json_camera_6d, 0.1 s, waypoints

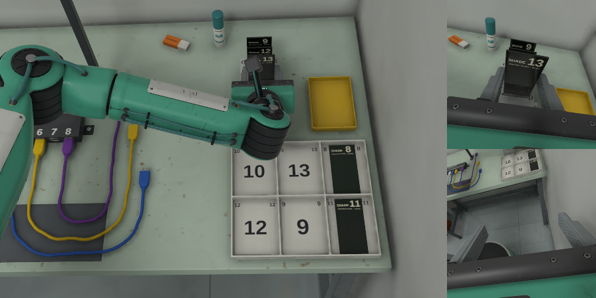R 172 482 457, -5 -45 89, 100 0 5, 110. L 73 -148 1058, 3 -58 81, 100 -2 -6, 50. Camera 960, -6 -50 -87
{"right": {"position": [0.172, 0.482, 0.457], "rotation": [0.020, -0.894, -0.447, 0.999, -0.003, 0.050], "gripper": 0.110}, "left": {"position": [0.073, -0.148, 1.058], "rotation": [-0.050, -0.813, -0.580, 0.998, -0.022, -0.055], "gripper": 0.050}}

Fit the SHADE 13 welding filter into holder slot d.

{"right": {"position": [0.172, 0.482, 0.457], "rotation": [0.019, -0.894, -0.448, 0.999, -0.003, 0.049], "gripper": 0.110}, "left": {"position": [0.072, -0.147, 1.067], "rotation": [-0.051, -0.816, -0.575, 0.998, -0.024, -0.056], "gripper": 0.041}}
